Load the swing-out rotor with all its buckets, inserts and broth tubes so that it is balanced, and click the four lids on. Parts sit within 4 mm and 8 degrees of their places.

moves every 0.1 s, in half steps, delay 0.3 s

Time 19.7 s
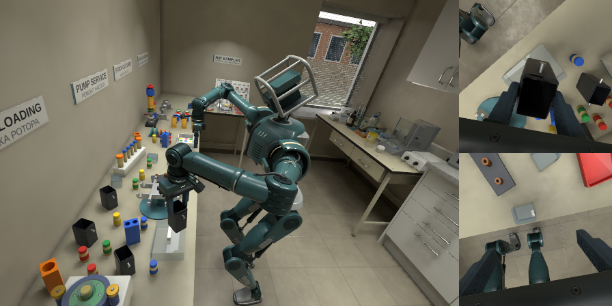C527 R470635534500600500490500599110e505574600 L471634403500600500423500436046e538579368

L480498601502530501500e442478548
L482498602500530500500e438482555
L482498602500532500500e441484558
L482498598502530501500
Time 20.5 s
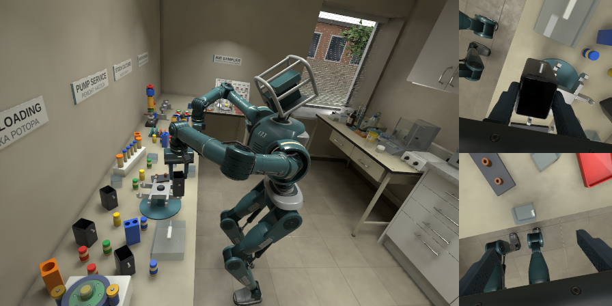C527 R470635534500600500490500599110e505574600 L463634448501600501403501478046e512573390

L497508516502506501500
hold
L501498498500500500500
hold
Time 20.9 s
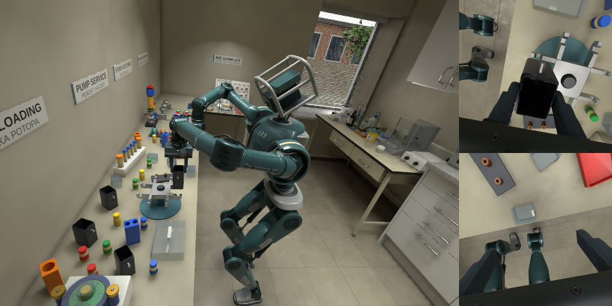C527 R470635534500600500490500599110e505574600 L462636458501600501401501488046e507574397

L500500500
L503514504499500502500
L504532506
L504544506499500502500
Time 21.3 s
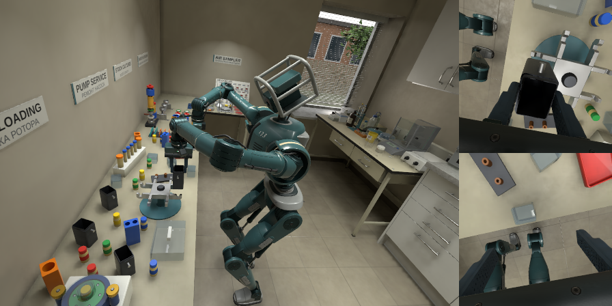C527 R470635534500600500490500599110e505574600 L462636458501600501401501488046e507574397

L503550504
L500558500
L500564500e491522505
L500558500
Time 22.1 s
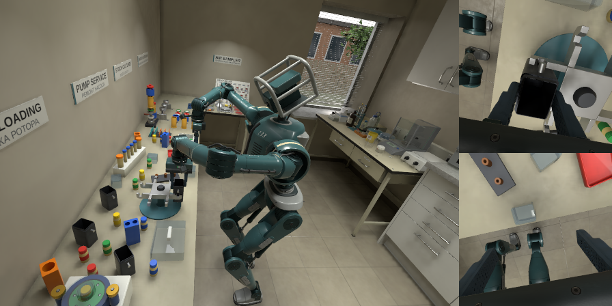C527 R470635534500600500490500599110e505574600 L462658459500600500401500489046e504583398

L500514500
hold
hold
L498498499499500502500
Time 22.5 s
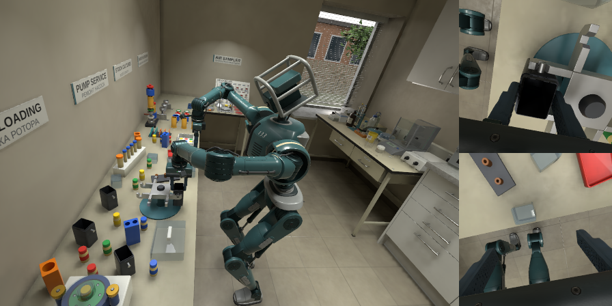C527 R470635534500600500490500599110e505574600 L462663459500600500401500489046e503585399

hold
hold
L500500500500500500510
L500500500500500500507
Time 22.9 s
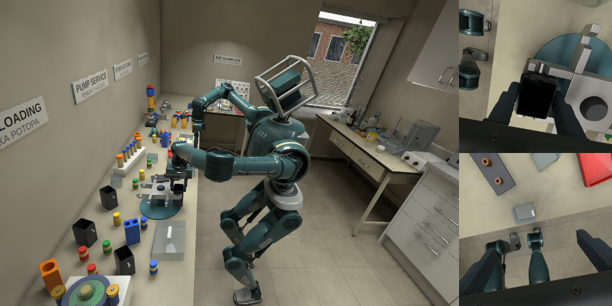C527 R470635534500600500490500599110e505574600 L462663459499600500401499489046e503585399

L500500500
hold
L500496500
L500478500
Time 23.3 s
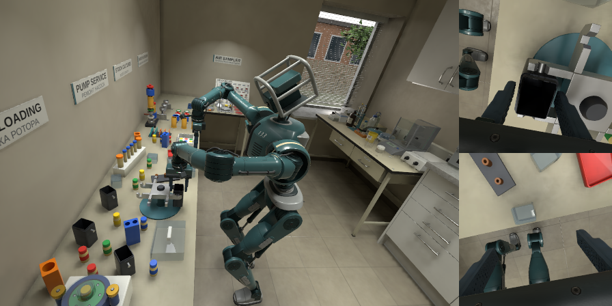C527 R470635534500600500490500599110e505574600 L462663459499600500401499489053e503585399

R499498497500502500500 L500454500
R490486489500506500500 L503430499
R477472474500512500460 L507414494
R459476452500518500460 L517412479
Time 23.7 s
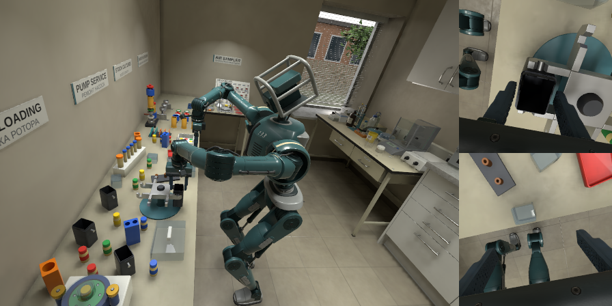C527 R470635534500600500491500600110e504574600 L462658459499600500401499489053e504583398

R441486432500522500460 L527420462
R435494423500524500500e453486413 L540444444501500498500e549472448
R432498419499526502500e455490408 L550466428
R432500419499526502500e459500405 L553486426
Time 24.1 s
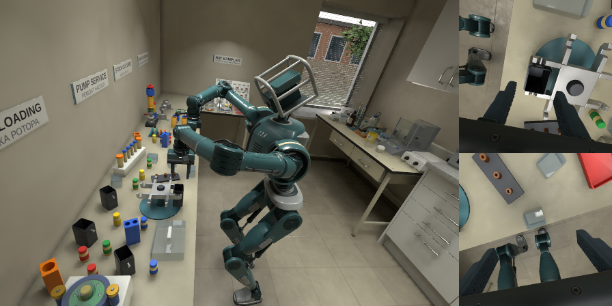C527 R461631524500600500503500600110e497571589 L466639454499600500401499489053e510575393

R430502420499524502460e465506401 L550500433
R430504420499524502467 L537506451
R431508421499526502500 L522508468
R439530429501526503500 L510506485
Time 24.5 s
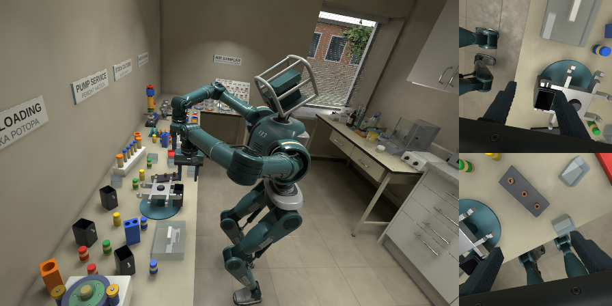C527 R447630506501600500522500597085e488570568 L476635439499600500401499489053e523574379

R450556443501524503500
R468576465499524502500
R486582487499522502500
R496568500499516502500
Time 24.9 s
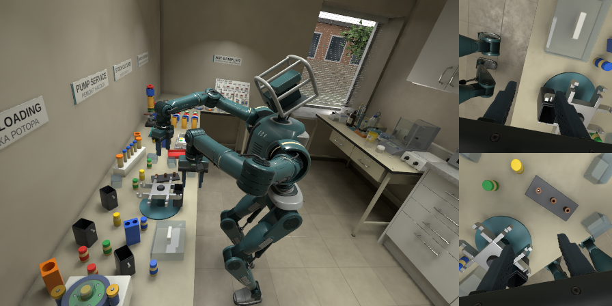C527 R434637490501600500541499591061e484578545 L480636434500600500401500489053e527575375

R497544501499510502500
R499520502
R500506500
R500500500
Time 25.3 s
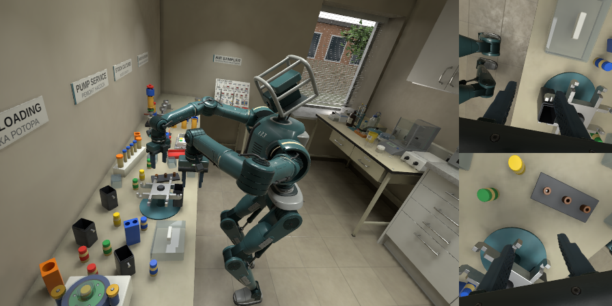C527 R432651488501600500552500586061e483584543 L479636434500600500401500489053e527575375

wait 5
L498498499
hold
L499500502
hold
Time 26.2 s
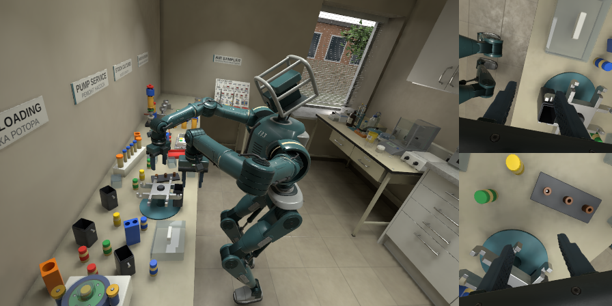C527 R432652488500600500553500585061e482586543 L479635434500600500401500489053e527575375

B501501500
B507506500
B516512500
L497502496 B524519500
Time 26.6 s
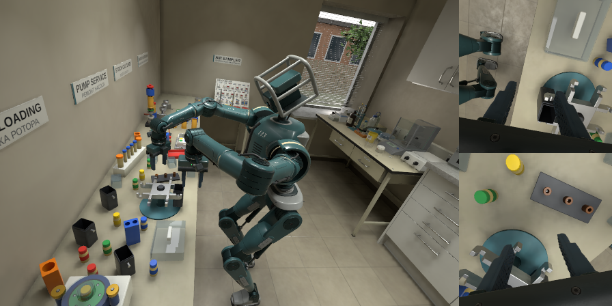C527 R432652488500600500553500585061e482586543 L479635435500600500401500489053e527575375

B531525500
B536528500
B540531501
B542533501
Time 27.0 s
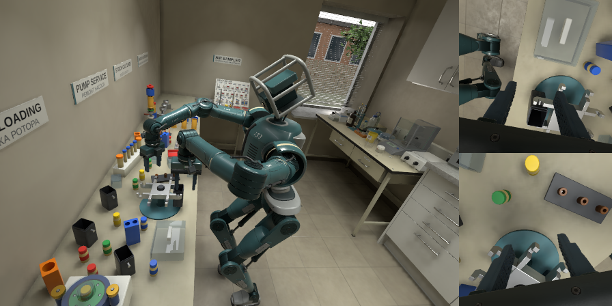C527 R423652480500600500553500585061e473586534 L470635426500600500401500489053e518575367

B542534500
B541533500
B538530500
B534527500
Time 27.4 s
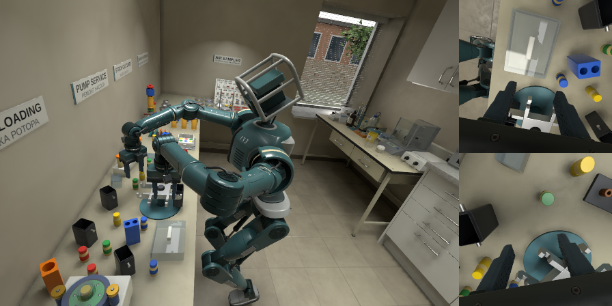C527 R406652463500600500553500585061e456586518 L453635409500600500401500489053e501575350

B529523500
B522517500
B515511500
B506505500
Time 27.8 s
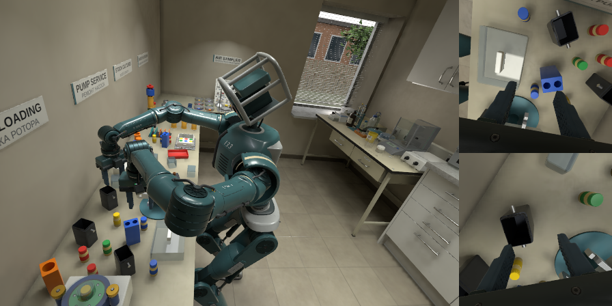C527 R392653449501600500553500585061e442586504 L439636395500600500401500489053e487575337

hold
hold
hold
hold
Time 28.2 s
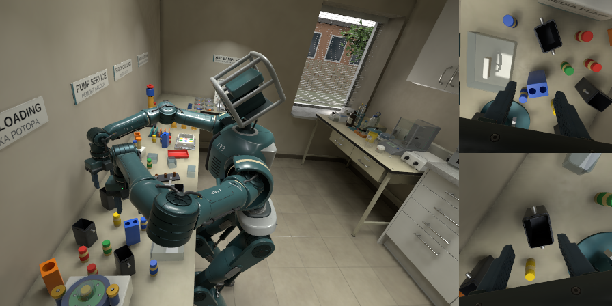C527 R388652446500600500553500585061e438586500 L435636392500600500401500489053e483575333

hold
hold
R499516502
R500532504
R499536506
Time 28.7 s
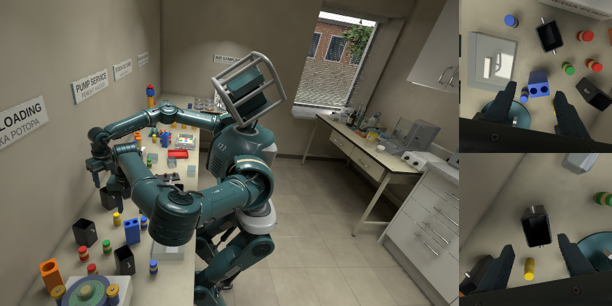C527 R388652446500600500553500585061e439586500 L436635392500600500401500489053e483575333

R500534504500502500500
R499532502
R499532502
R500530500
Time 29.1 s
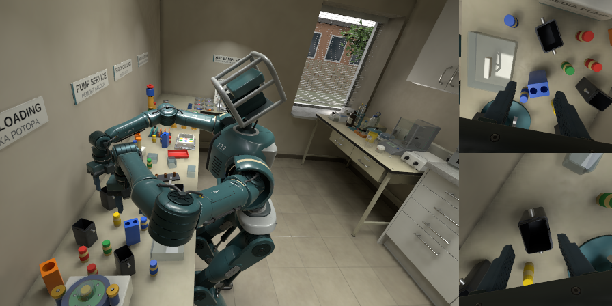C527 R388659447500600500553500585061e438589501 L436635392500600500401500489053e483575333

R500524500500500500480
R500514500
R500506500
hold
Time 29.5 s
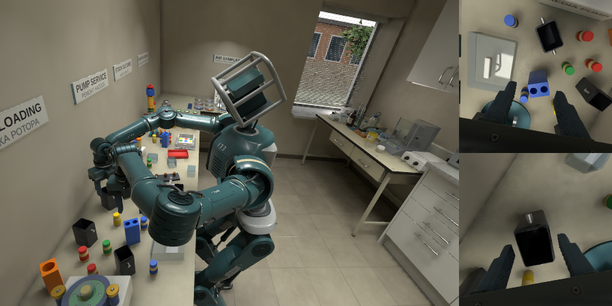C527 R388665447501600500553500585061e438593500 L436635392500600500401500489053e483575333

hold
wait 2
R500478500 L499484493500492500500
R500452500 L499472479500484500508
R500424500 L498476457500474500500
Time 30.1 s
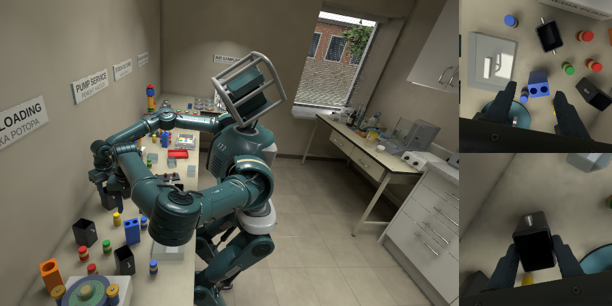C527 R388667447501600500553500585046e438593500 L436635392500600500401500489053e483575333

R502406501500498500500 L499490437500468500500
R506398505500490500500 L498514430500466500500
R519402511500480500500 L496536434500464500500
R543424525501474498500 L497556454500464500500
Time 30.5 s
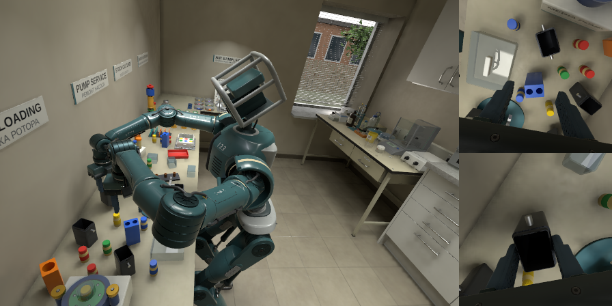C527 R388655447500600500553500585046e438586502 L435631385500600500404500474061e489575329

R568448539501472498500e516448574 L498568477498466499500e506518492
R582474546501472498500e520458585 L499572493498468499500e496516498
R590492549499472497500e522474588 L501568498500470500500e494518499
R593500551499470497500 L500552500500476500500
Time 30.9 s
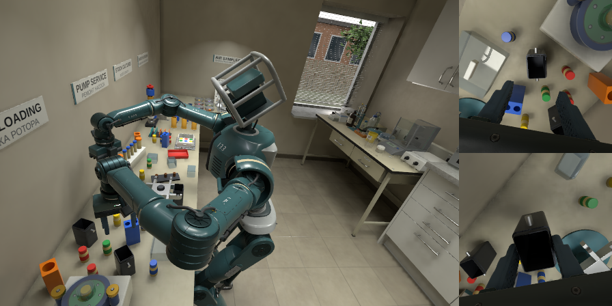C527 R393637450500600500541500591046e440577508 L435638374500600500413500452061e493580326

R593500551501470498500 L500532500500486500500
R593500551500472500500 L500516500500494500500
R592502548500472500500
R587504546499472497500e532496562
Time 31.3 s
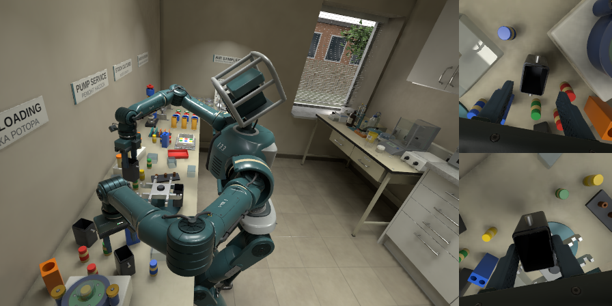C527 R414633462500600500517500599046e447570531 L434653373500600500426500433061e492584325

R576506541499476497500
R554510530501482498500
R532512517501488498500
R514510507
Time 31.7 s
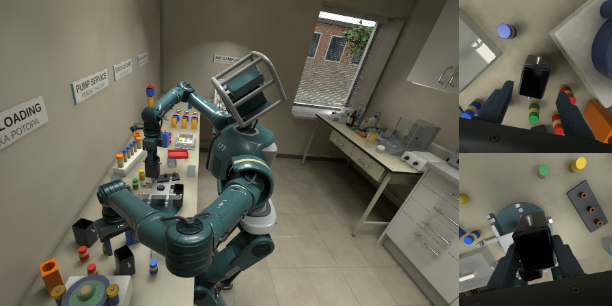C527 R433634472500600499496501600046e454569546 L435655372500600500427500432061e492584325

R505504503500498500500
R500500500
hold
R500502500
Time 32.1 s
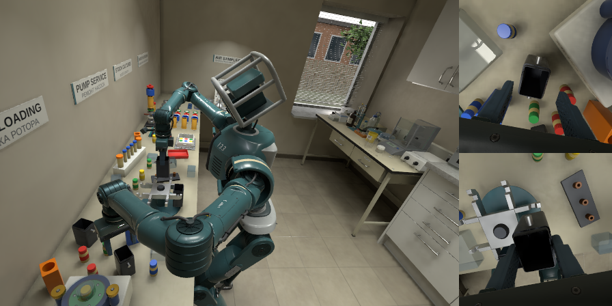C527 R440636475500600500488500599046e455570548 L435655372500600500427500432061e492584325

R500518500
R499538502500502500500
R499556502
R501566503e487524494
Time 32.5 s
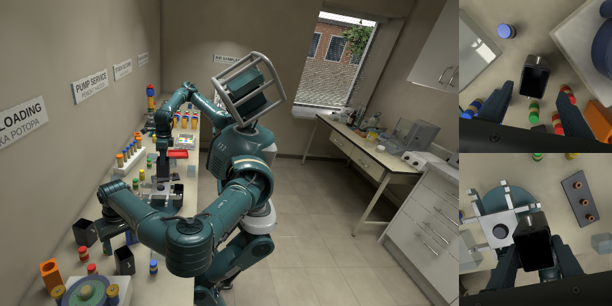C527 R440637476500600500488500599046e455571548 L435655372500600500427500432061e492584325

R502568501e487524494
R501562498e486528493
R500546500e489522495
R500530500e494512495
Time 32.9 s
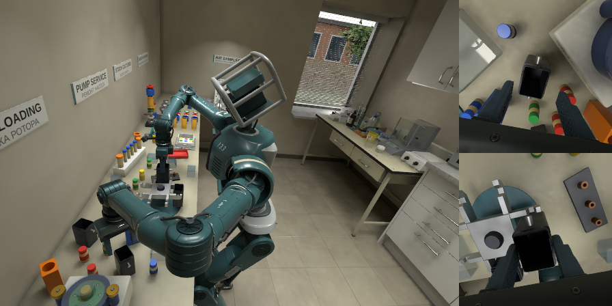C527 R439650476500600500489500599046e452577547 L435655372500600500427500432061e492584325

R500520500
R500516500
R500510500
hold
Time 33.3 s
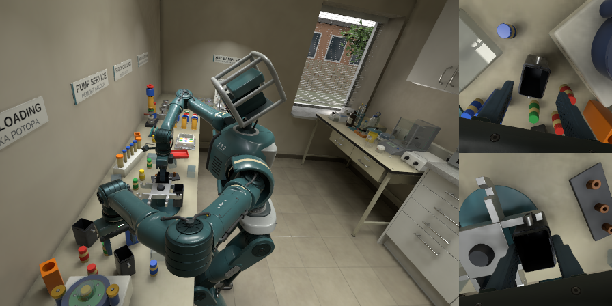C527 R439660476500600500489500599046e450581546 L435655372500600500427500432061e492585325

hold
L499512502
R500500500500500500510 L500526504499500502500
R500500500500500500507 L500532504
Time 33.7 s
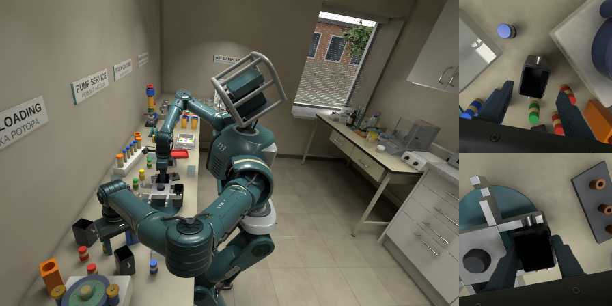C527 R439662476500600500489500599046e449581546 L435655372500600500427500432061e492584325

L501530503499500502500
L499530502
L500530500
L500526500
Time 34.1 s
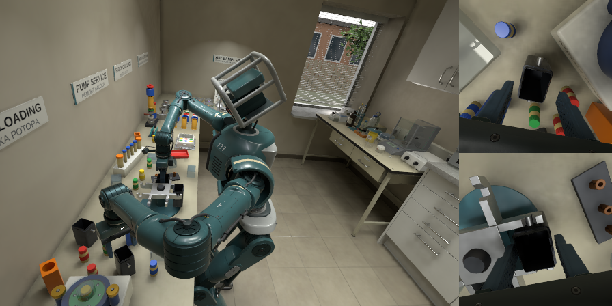C527 R439662476499600500489500599053e449581546 L435660373500600500427499432061e491587326

L500522500500500500480
L500514500
hold
hold
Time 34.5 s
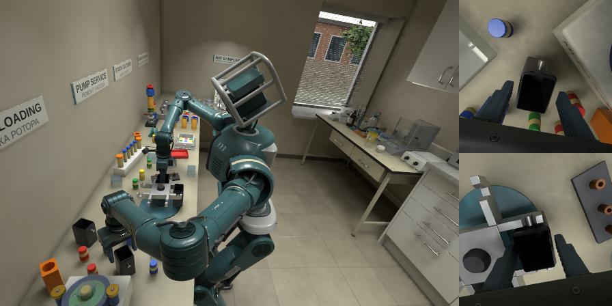C527 R439662476500600500489500599053e449581546 L435666373499600500427499432059e489589326

R500476500 L500478500
R500450500 L500452500e510476498
R499428502 L500424500
R496416509 L502406501500502500500
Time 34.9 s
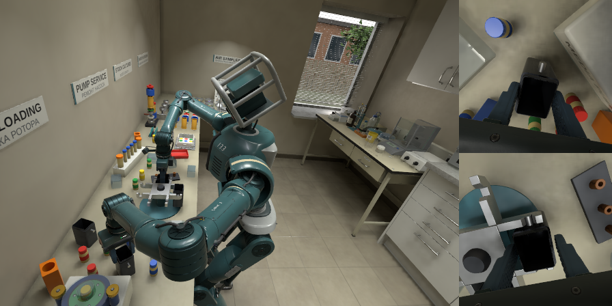C527 R439661476500600500489500599053e450580546 L435667373499600500427499432046e490588326

R489414528 L500398509500508500500
R479424550e543476545 L499402521500514500500
R471450570e548492554 L492422549500518500500
R466472586500500500500e550512562 L488444576500520500500
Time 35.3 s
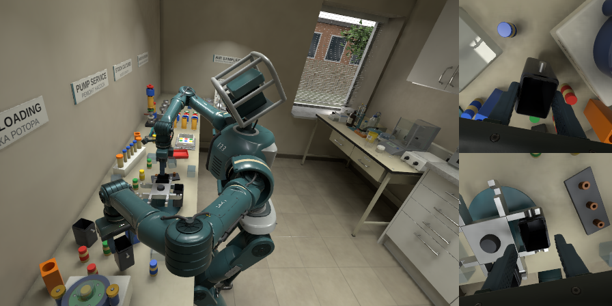C527 R439644477500600500489500599053e455574551 L435649373499600500426499433046e493582326

R462490593e548524558 L485470592500520500500
R462498593e547526551 L484488599499520502500
R463502587e540526541 L486498600499520502500
R467504578e534522532 L485500601500520500500
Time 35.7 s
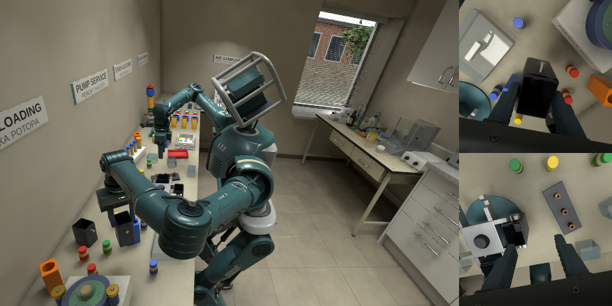C527 R432634494500600499489501599053e466575564 L433634386499600500417499443046e484574333

R477506558 L482500602500522500500
R485506537 L482500602502522501500
R492504516 L485498601502520501500e449492580
L485498601500520500500e455490585
